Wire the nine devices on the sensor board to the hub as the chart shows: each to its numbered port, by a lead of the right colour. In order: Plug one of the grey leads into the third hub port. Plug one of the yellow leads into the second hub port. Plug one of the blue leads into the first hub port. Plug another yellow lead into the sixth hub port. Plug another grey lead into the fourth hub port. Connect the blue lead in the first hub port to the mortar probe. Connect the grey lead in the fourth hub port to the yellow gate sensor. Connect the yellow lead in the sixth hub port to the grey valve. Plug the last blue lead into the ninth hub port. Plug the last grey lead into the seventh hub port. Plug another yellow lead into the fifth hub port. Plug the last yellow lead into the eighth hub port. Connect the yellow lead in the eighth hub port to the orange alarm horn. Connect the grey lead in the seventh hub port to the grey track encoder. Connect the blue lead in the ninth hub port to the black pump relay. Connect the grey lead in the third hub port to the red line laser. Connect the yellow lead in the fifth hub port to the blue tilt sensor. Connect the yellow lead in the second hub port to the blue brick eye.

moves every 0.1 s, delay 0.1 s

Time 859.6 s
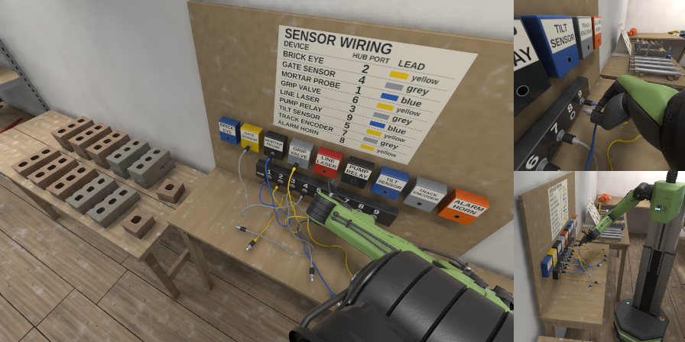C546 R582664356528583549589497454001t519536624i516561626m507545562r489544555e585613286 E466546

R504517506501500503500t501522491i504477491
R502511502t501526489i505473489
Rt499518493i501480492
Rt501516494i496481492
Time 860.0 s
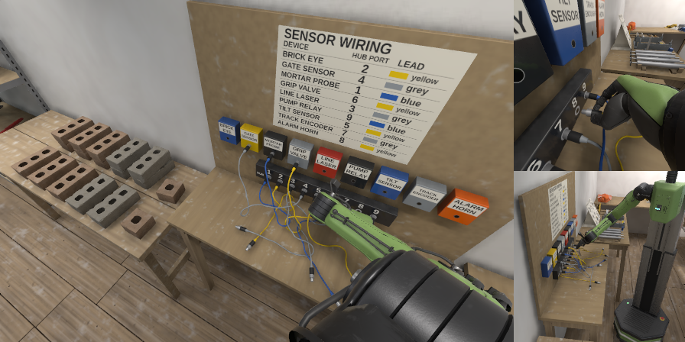C546 R583670359526583550588501453001t516537624i520560627m507545563r489544555e584615286 E466546

Rt504516494i501481493
Ri503482493
hold
hold
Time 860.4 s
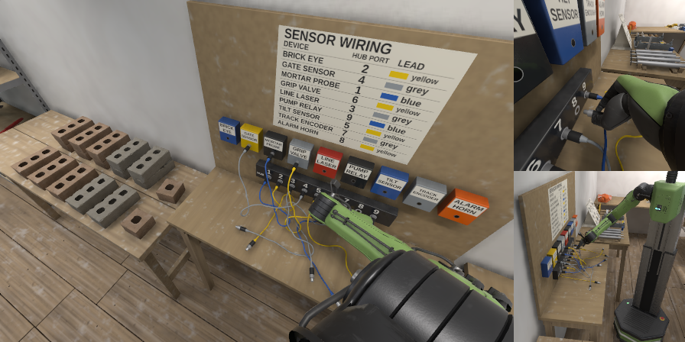C546 R583670359526583550588501453002t517536624i515560626m507545563r489544555e584615286 E466546

hold
hold
hold
hold
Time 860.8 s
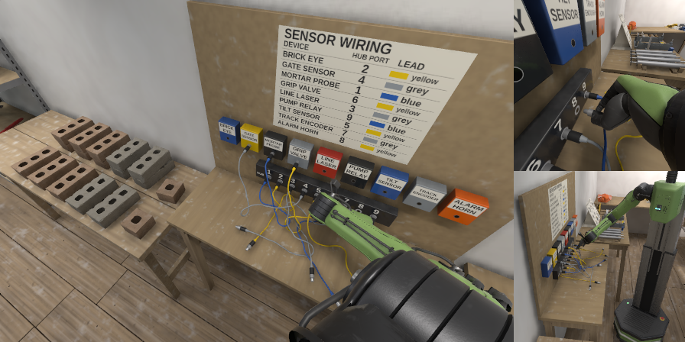C546 R583670359526583550588501453002t517536624i515560626m507545563r489544555e584614286 E466546

hold
hold
R501500503498498499500t500517494
R503500506496496499500
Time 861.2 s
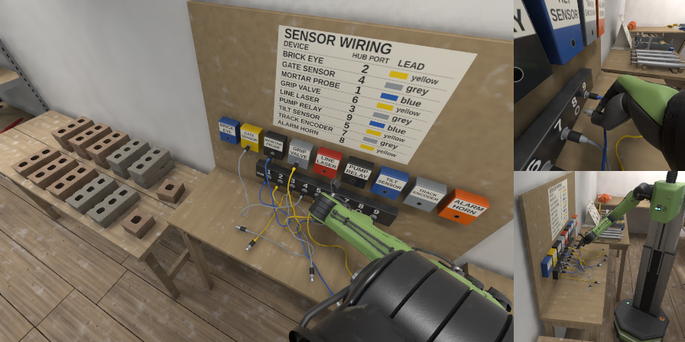C546 R583670359526583550588501453002t517536624i515560626m507545563r489544555e584614286 E466546

R503500507497497499500
R503500507
R502500506
R502500505
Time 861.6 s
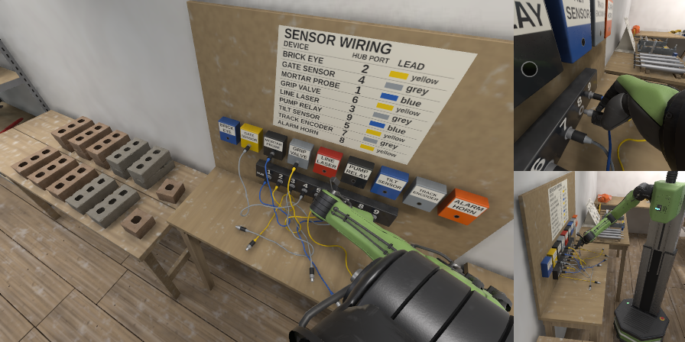C546 R585670362525585547590498457002t516536624i515560626m507545563r489544555e583614288 E466546

R502499505
R502499505
Rt501519493i504480493
Rt501522491i504476491
